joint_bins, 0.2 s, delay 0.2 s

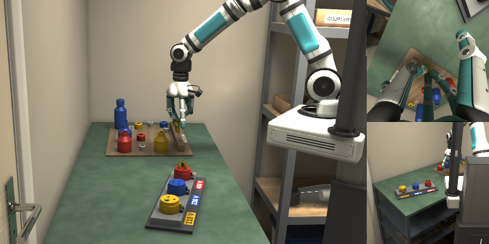R joints -16 24 108 0 48 -8, 548 140 171, 0 -1 -100, 91 40 0, 4, tips 0 -9 145, 90 -29 145, 6 9 146, -5 8 147, -99 -32 140. Torso joints 728. Base. Camera -265 1391 581, 51 -81 -27, -84 -55 4

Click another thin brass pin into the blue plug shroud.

105 125 133 128 126 151 53 128 128 128 128 128 128 128 128 128 128 128 128 128 128 128 128 128 128 128
